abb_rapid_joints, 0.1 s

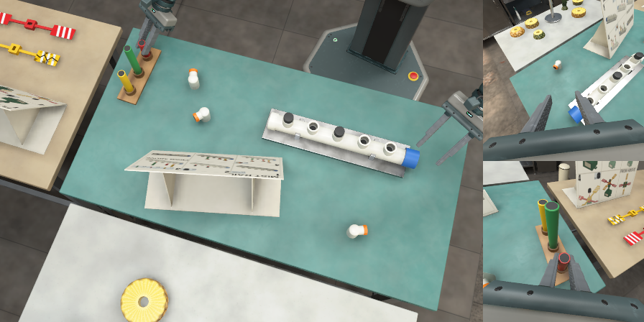R joints 55 78 -55 98 -123 60 45, 663 -641 70, 60 -22 -77, -34 -94 0, 23. L joints 61 60 -34 126 -108 92 34, 604 314 211, 58 -20 -79, -33 -94 0, 59. Torso joints 624. Base. Camera 1235 141 1476, -26 -20 -94, -51 86 -4
T_ROB_R: MoveAbsJ [54.8,78.4,-55.5,98.0,-123.5,59.9,44.6], vmax, fine, tool0;
T_ROB_R: g_MoveTo 23.0;
T_ROB_L: MoveAbsJ [61.2,59.6,-34.2,126.4,-108.3,92.2,34.4], vmax, fine, tool0;
T_ROB_L: g_MoveTo 59.1;
Set_torso [624.0];
Set_base [0.0,0.0,0.0];

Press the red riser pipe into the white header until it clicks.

T_ROB_R: MoveAbsJ [59.7,78.7,-55.2,98.9,-120.8,64.7,42.8], vmax, fine, tool0;
T_ROB_R: g_MoveTo 0.0;
T_ROB_L: MoveAbsJ [61.2,59.6,-34.2,126.4,-108.4,92.2,34.4], vmax, fine, tool0;
Set_base [0.0,0.1,0.0];
